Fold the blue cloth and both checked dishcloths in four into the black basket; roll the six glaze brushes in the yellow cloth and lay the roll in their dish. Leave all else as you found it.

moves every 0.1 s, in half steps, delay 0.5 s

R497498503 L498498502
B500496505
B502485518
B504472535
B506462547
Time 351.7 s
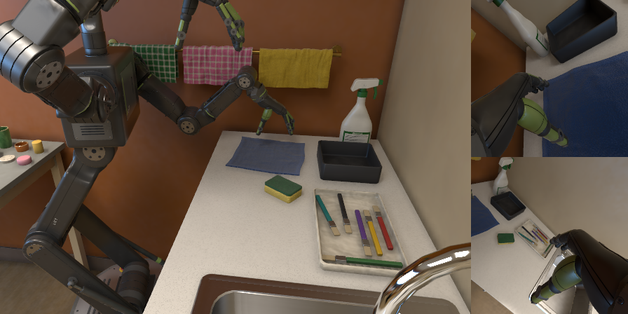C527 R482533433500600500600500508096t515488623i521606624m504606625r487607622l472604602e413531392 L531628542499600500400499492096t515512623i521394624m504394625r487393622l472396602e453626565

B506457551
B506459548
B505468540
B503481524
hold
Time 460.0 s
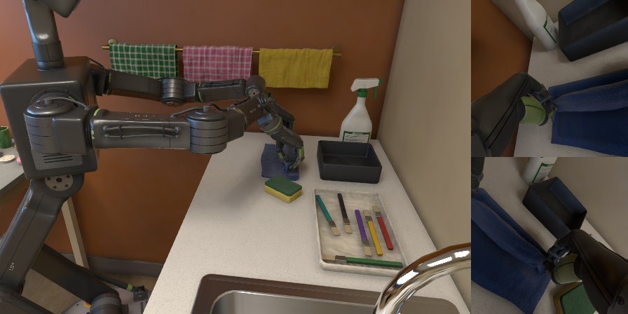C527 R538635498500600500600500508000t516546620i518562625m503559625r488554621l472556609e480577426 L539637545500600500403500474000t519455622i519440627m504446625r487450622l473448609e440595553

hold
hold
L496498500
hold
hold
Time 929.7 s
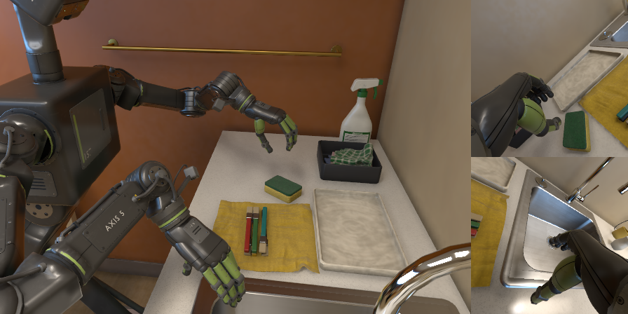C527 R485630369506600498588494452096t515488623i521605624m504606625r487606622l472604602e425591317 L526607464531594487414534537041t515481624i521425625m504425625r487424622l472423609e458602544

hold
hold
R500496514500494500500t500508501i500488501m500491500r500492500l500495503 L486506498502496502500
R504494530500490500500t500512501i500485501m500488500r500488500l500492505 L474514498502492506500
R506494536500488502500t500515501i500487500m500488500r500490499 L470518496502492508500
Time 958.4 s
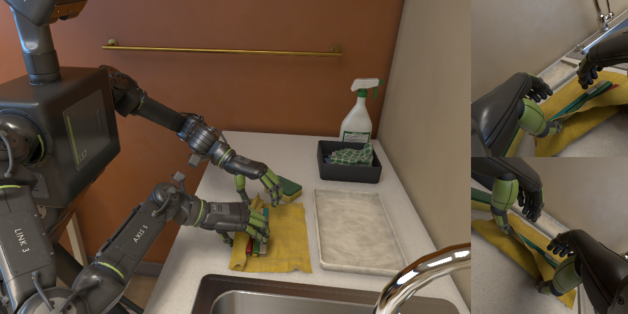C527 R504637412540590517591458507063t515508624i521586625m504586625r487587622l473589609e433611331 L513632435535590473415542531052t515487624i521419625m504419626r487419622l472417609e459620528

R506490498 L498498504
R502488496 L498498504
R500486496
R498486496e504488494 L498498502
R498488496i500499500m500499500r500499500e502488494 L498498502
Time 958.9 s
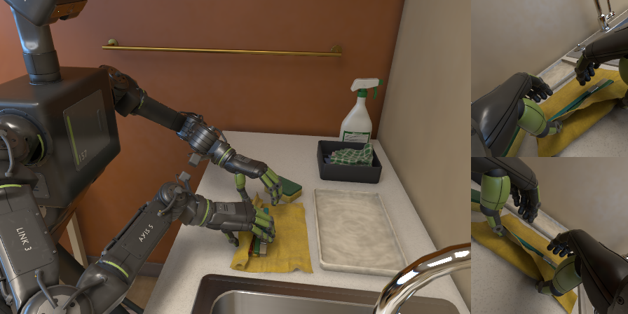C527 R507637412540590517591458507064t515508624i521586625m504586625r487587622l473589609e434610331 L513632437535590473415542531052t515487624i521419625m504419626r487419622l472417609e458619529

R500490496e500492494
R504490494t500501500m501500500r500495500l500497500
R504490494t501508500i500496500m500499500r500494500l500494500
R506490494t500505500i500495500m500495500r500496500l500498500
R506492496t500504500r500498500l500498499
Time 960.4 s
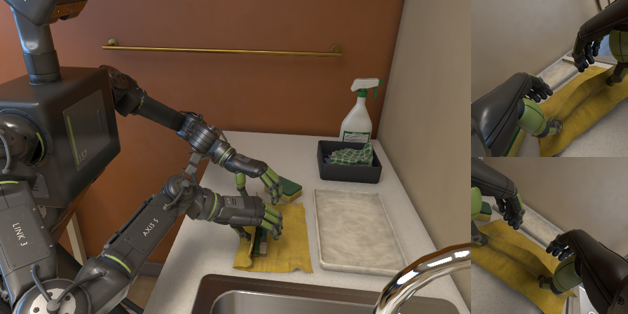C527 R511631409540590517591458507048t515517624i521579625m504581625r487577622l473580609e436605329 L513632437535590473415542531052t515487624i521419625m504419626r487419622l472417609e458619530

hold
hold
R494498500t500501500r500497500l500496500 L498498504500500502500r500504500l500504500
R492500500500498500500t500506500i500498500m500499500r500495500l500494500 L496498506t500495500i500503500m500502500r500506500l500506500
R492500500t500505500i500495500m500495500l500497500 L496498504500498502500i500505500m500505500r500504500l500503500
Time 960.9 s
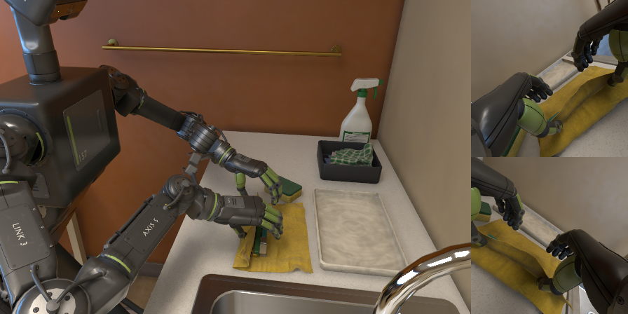C527 R511631409540590517591458507052t515513624i521580625m504581625r487580622l473583609e436605329 L513632437535590473415542531052t515487624i521419625m504419626r487419622l472417609e458619530

Rt500505500r500495500l500497500 L494500502t500495500i500505500m500506500r500504500l500504500
R494498500500500502500t500504500i500495500m500495500l500497500 L494500502500500502500t500496500i500505500m500506500
R494500500i500495500m500495500r500495500 Li500502500m500501500r500505500l500505500
R496500500500500502500t500503500m500495500l500496500 L496498502500500502500t500491499i500504500m500502499r500505500l500504500
R496500500t500503500i500496500m500495500r500495500 L494498502t500496500i500505500m500506500r500505500l500504500
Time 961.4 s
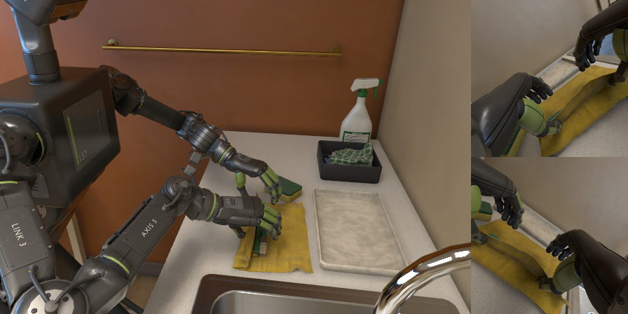C527 R510631409540590517591458507048t515516624i521579625m504580625r487577622l473578610e435605329 L513632438534590473414541531049t515484624i521421625m504421626r487424622l472422609e458619531

R494498500500500502500t500503500i500496500m500495500r500497500l500496500 L494498502500500502500t500497500i500505500m500505500l500503500
R494498500500500502500t500504500i500496500m500495500r500496500l500496500 L494500502502500502500t500498500i500505500m500505500r500504500l500505500
R496498500500500502500i500496500m500496500r500497500l500496500 L496500502502500502500t500497500i500505500m500504500
R494500500500500502500t500504500i500496500m500495500r500495500l500495500 L496500502t500497500i500505500m500505500r500505500l500505500
R494500500500500502500t499504500i500496500l500495500 L496498502500500502500t500497500i500504500m500505500e504492504
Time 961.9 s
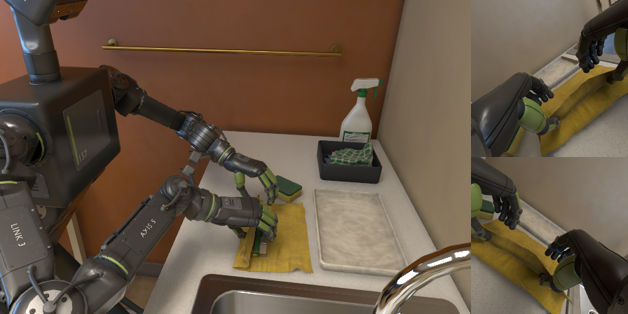C527 R509631409539591517591460507034t515522624i521571625m504571625r487570622l473574610e435605329 L512633438532591474413540530034t515476624i521428625m504427625r487430622l472427609e457619531

R494500500500500502500t499504500i500496500m500495500r500495500l500494500 L494498502t500496500i500505500m500505500r500505500l500505500
R494498500500500502500t500504500i500495500 L494498502500500502500i500504500m500504500
R494498500500500502500t500504500i500495500m500495500r500495500l500495500 L494500502t499496500i500505500m500505500r500505500l500505500
R494498500500500502500t500504500i500495500 L496500502502500502500t499496500i500504500
Rt500504500i500495500m500495500r500495500l500494500 L494500502t500496500i500505500m500506500r500506500l500506500
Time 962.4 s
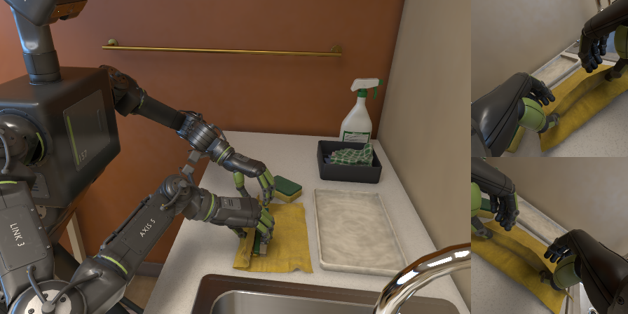C527 R508632409537591517592461507024t516526624i521566625m504565625r487565622l472568610e435605328 L511633439531592474413538531023t515473624i521435625m504435625r487435622l472433609e458619531

R496498500500500502500t500504500i500495500m500495500r500495500l500494500 L494498502500500502500t500496500i500506500m500505500r500506500l500506500
R494498500t500504500i500495500m500495500r500495500l500494500 L496498502500500502500t500496500i500506500m500506500r500506499l500506500
R496498500500500502500t500504500i500495500m500495500r500494500l501494500 Lt500496500i500506499m500506499r500506499l500506500
Rt500505500i500495499m500495500r500494500l501494500 L498498500502500502500t500496500i500506498m500506499r500506500l500505500
Rt500505500i500494499m500495500r500495500 L498498500t500495500i500505499m500505500
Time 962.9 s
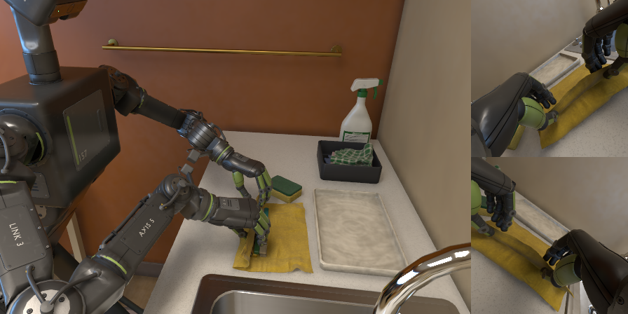C527 R507632408535592517593464507009t515533624i521558625m504557625r487558622l472560610e435605328 L510633439529592475412536531009t515467624i521443626m504442626r487442622l472441609e458618532

Rt500506499m500495499 Lt500494500
Rt500507498i500496499m500496498
R498496502t501515495i499492497m501494497 Lt500489497i499505498m500503498
Rt502521492i498488495m501493496 Lt501483494i499509497m501505497
Rt501521492 Lt502478491i498512495m501506496
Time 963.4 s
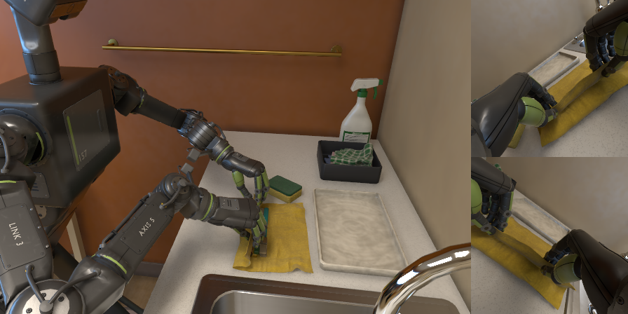C527 R506632408533593517593465507000t515537625i521552626m504551626r487549622l473550610e435604328 L510633440527593476411534531000t515463625i521450625m504451625r487452622l472450610e458617531

hold
hold
hold
R500498500498500502500
R504498500500500504500 L504496500500500504500
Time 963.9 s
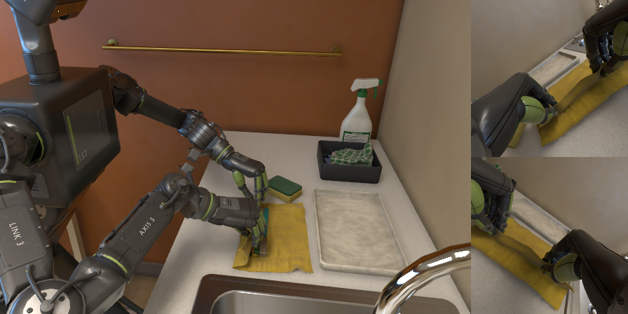C527 R507632408533593517593465507000t515538625i521552626m504549626r487547622l473549610e435604328 L510633440527593476411534531000t516461625i522449626m504452626r487453622l472451610e459617531

R508498498502500508500 L508496500498502506500
R510498496502498510500 L510496500498502508500
R510496498500498508500 L512494500500500508500
R510496498500500508500 L512494500500500508500
R510498498502500510500 L510498500500502508500
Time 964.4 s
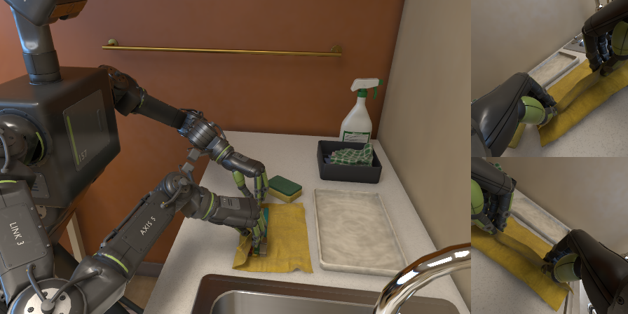C527 R507632408532593517594466507000t515539625i520552626m504549626r487547622l473549610e435604328 L510633440526593476411533531000t515460625i520449626m504452626r487453622l472451610e459617531

R512498498502500510500 L510498498502502508500
R510498498500500508500 L510498498502500508500
R510498498498500508500e514484504 L510498498502500508500
R510498500500500510500 L510498498504500508500
R510500500500500510500 L510500500504500508500
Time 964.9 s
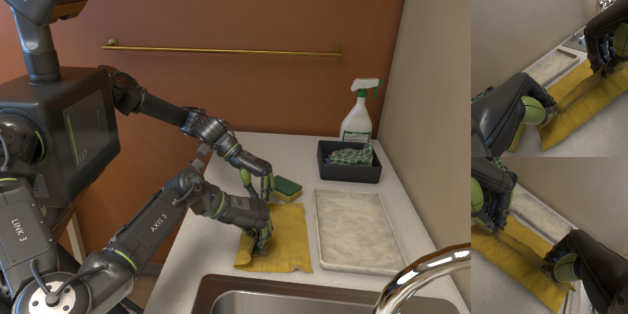C527 R510632408524595518596474508000t515539625i520552626m504549626r487547622l473549610e438602329 L513633439519595475409526532000t515460625i520449626m504452626r487453622l472451610e461615531

R510500498498500508500 L508502498502500508500
R510500498498500508500 L508502498502500510500
R508502500500500510500 L508502498504500510500
R508504500500500510500 L508502500504500508500
R508504500500500508500 L508504500504500508500
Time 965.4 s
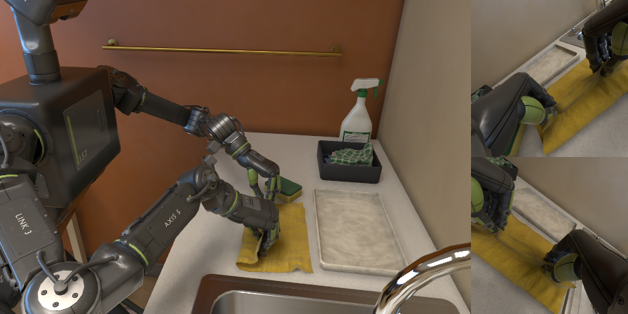C527 R513632407515597519598483508000t515539625i520552626m504549626r487547622l473549610e441599330 L516633439511597477407518533000t515460625i520449626m504452626r487453622l472451610e464613528

R506506500500500508500 L508506498502500508500
R504506500498500508500 L506506498502500508500
R502502500498500506500
hold
hold
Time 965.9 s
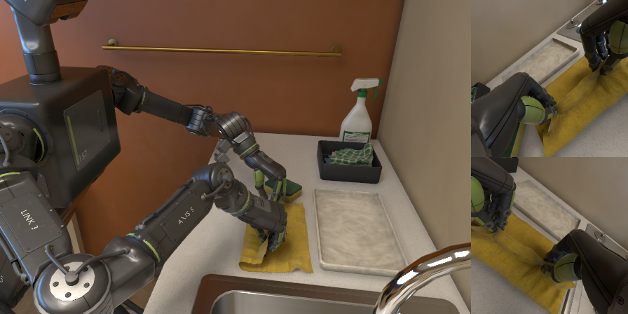C527 R516633407506598518599492508000t515539625i520552626m504549626r487547622l473549610e444597333 L519635439502598480406509533000t515460625i520449626m504452626r487453622l472451610e467611525

hold
hold
R502500500500500502500 L502500500502500504500
R506502500500500506500 L506502500504500508500
R508502500500500508500 L508502498504500508500
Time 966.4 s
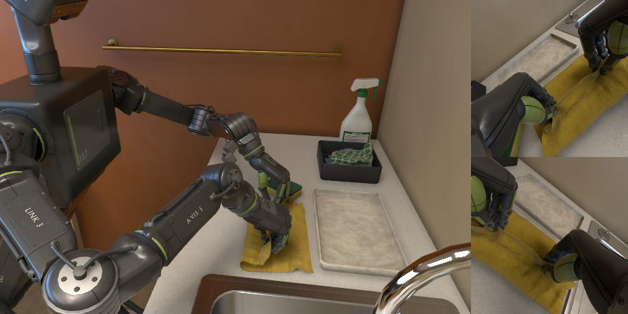C527 R517635407501599517600497508000t515539625i520552626m504549626r487547622l473549610e446596334 L520636438498598482406504533000t515460625i520449626m504452626r487453622l472451610e468610523

R506502500500500508500 L508502500504500508500
R506502498500500508500 L506502500504500508500
R504502498500500506500 L504502498502500506500
R504504500500500506500 L504504500502500506500
R504504500500500506500 L502506500502500506500
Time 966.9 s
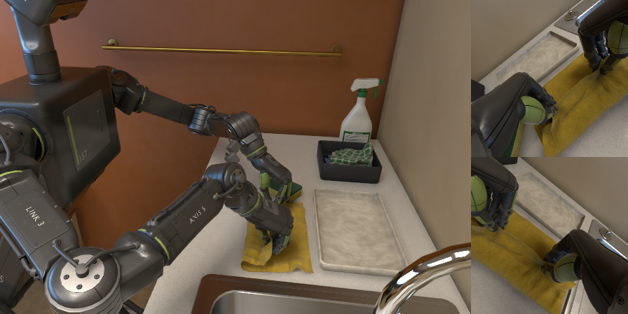C527 R518635407498599517600500508000t515539625i520552626m504549626r487547622l473549610e447596335 L521636438494598483406500533000t515460625i520449626m504452626r487453622l472451610e469610522

R502506500500500506500 L502506500502500506500
R502506500500500504500 L502506500502500504500
R500504500 L500504500502500502500
R498502500500500502500
hold
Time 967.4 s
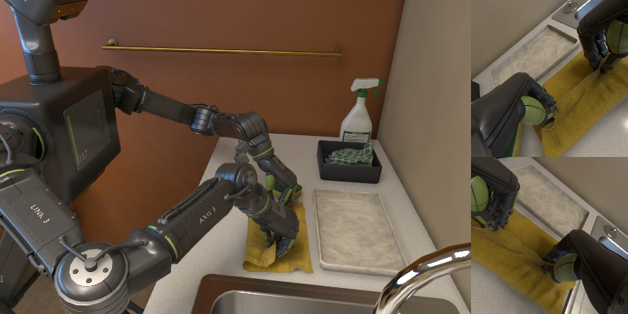C527 R519637406492598517599507508000t515539625i520552626m504549626r487547622l473549610e449596337 L523638438487598486406492533000t515460625i520449626m504452626r487453622l472451610e471608519

hold
L500498500
R502502500498500496500t502517494i500490496m501496497r500502500l499502500 L504500500498500496500t501484494i500510497m501504498r500498500l500499500
R508502500498500492500t501509497i501496498m500501498r500505500l498507501 L508500498496502492500t500492497i500504498m500499499r500495500l499495500
R510502500500500490500t500491499i501512499m500515500r499516501l499518500 L510502500496500492500t500510499i500488500m500490498r500484501l498480501
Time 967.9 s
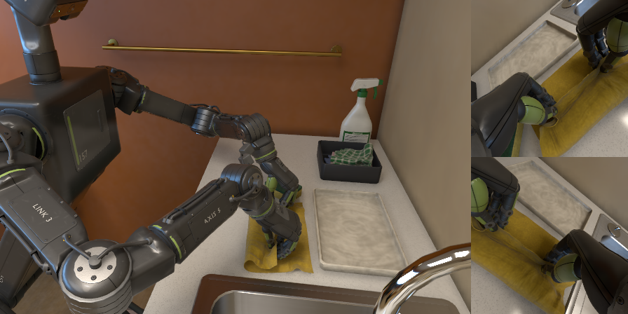C527 R520638406488598517599510508000t515539625i520552626m504549626r487547622l473549610e450596338 L523639438484598488406489533000t515460625i520449626m504452626r487453622l472451610e471608517

R510500500500500490500t500497500i500505500m500507500r500508500l502505499 L510500500496500490500t499502500i500492501m500493500r500492500l500493500
R506498498500500490500t499484500i500517499m501516500r501515500l501513499 L508498500496500490500t500514499i500483498m500485499r501489499l500488499
R504494500502500490500i500511500m500511500r501509499l501508500 L504494500496500490500t500512500i500487499m500485501r500488499l501491499
R502488500502500488500t500491500r500509499 L500488500496500490500i500491499
R498484500500500488500m500503500r500505500l500506500 L498484500498500490500t500504500i500498500m500495500r500494500
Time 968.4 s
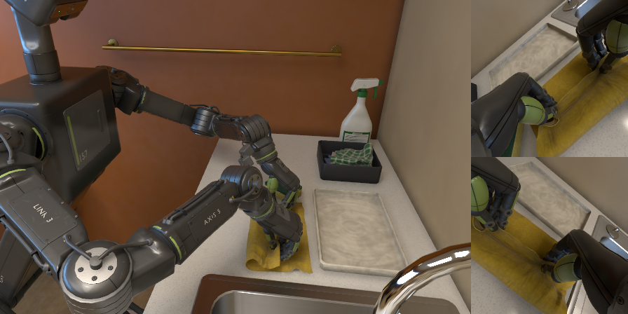C527 R522638406492598516599507508000t515539624i521553626m504551625r487550622l471553610e450596338 L525640438488598486406493534000t515461625i521449626m504450625r487450622l472447610e471609518

R496482500500502490500t500494500i500506500m500506500r500508500l500509499 L498482502498500492500t500507500i500495500m500494500r500493500l501493500
R496482500500500492500 L496484502498500492500r500494500e500494508
R494484500500500494500 L494484502498500494500
R492484500500500494500 L492484500496500494500
R490486500500500494500 L490484502498500494500
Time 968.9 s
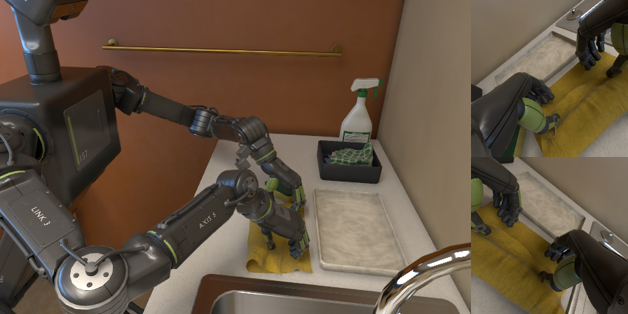C527 R524637406502599517600497508030t515524624i521570625m504570626r487568621l473569610e448597337 L527638437497598483406503534030t515475624i521430625m504430625r487431621l472429609e470610519

R490486502502500494500 L488486502498500494500
R488486502502500494500 L488488502498500494500
R488488502500500494500t501494500i500505500m500505499r500506500l500505500 L488490502498500494500t500505500i500494500m500494500r500495500l500494500
R488490502500500494500e496496494 L488490502498500496500
R488492502500500496500m500504500r500504500e498492494 L488490502498500496500i500496500m500496500
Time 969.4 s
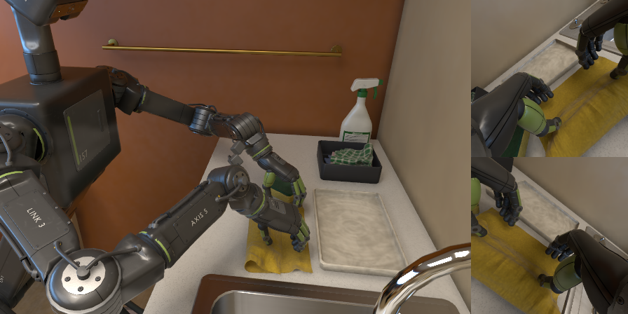C527 R523634406508598517599491508041t514519624i521575625m504575626r488575621l473577609e446597335 L527635437503598481406509534041t515481624i521425625m504425625r487425621l473423609e469609522

R486492502500500496500t500498500e496498494 L488492502498500496500
R486492502500500496500 L486492502498500496500r500499500
R484492502500500496500 L484492502498500496500
R484494502500500496500 L482494502498500496500
R482496502500500494500 L482496504498500496500
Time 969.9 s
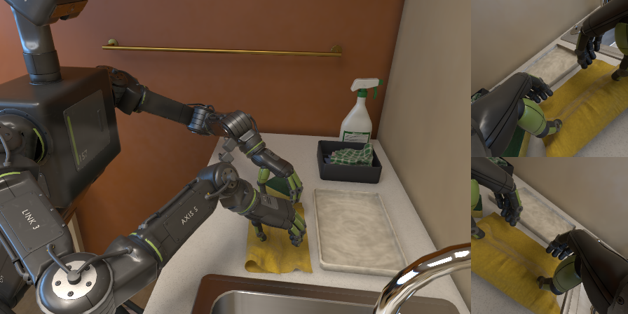C527 R520631406514597518599485508050t515514624i521580625m504580625r487580621l473582609e445597333 L524632438508597479407515533050t515485624i521420625m504420625r487420621l473417610e468610524

R482496502 L484496504500500496500
R488496502500500498500
L496498500
hold
hold
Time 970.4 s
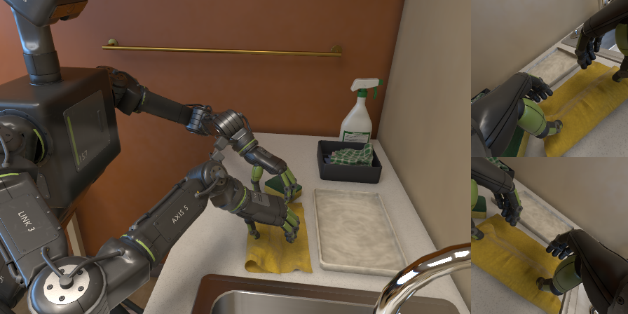C527 R517629407518597518598481508052t515513624i521580625m504580625r487581621l473582609e443597331 L520630438512597477408519533051t515486624i521420625m504420625r487419621l473417609e466611526

Rt500491500i500509500m500509500r500509500l500509500 L494498502t500509500i500491500m500491500r500491500l499492499
R496498502500500502500 L490498502502500502500
R494498502498500504500 L488498504l500494499
R492498500498500504500 L488498504502500502500
R492500500498500506500 L490500504504498504500
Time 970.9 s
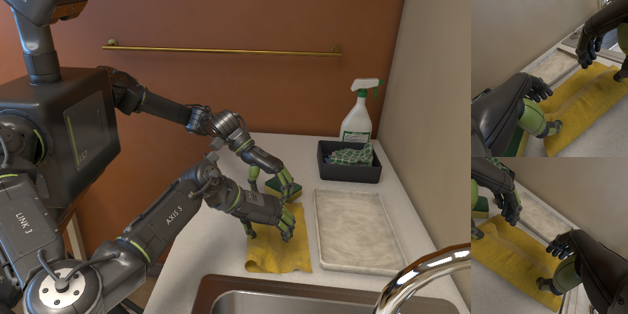C527 R515629407519596518598479507052t515513624i521580625m504580625r487581621l473582609e442598330 L519630439513596477408520533051t515486624i521420625m504420625r487419621l473417609e465612527

R494500500498500506500 L488500504504498506500
R494500500498500506500 L488500502504500506500
R492502502498500506500 L490502502504500504500
R492502502498500506500 L490502502504500504500
R492504502498500506500 L490504502504500506500
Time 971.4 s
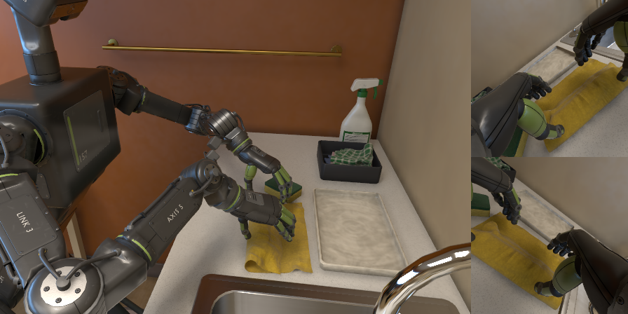C527 R514629407516597517598482508069t515504624i521589625m504589625r487589621l473590609e442597331 L517630439511597479407518533069t515495624i521411625m504411625r487410621l473408608e465611528

R494506502498500506500 L492506502502500506500
R494508502500500506500 L494508500502500506500
R494508500500500506500 L494508500502500504500
R494508500 L496508500502500504500
R496508500498500504500 L496510502502500506500
